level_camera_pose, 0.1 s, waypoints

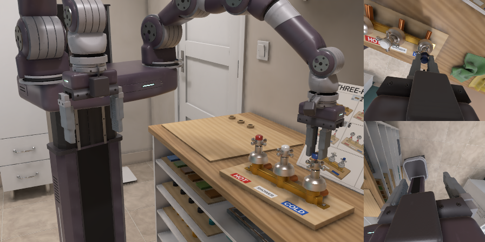R -179 231 708, 0 100 0, -77 0 -64, 94. L 332 338 849, 0 100 1, 67 0 -74, 21. Base. Camera 491, 0 29 96, 100 1 0
R455558427500600500423500436094 L583585462500600501567500426021 B500500500

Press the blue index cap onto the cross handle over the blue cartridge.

L583587462499600501566501425000
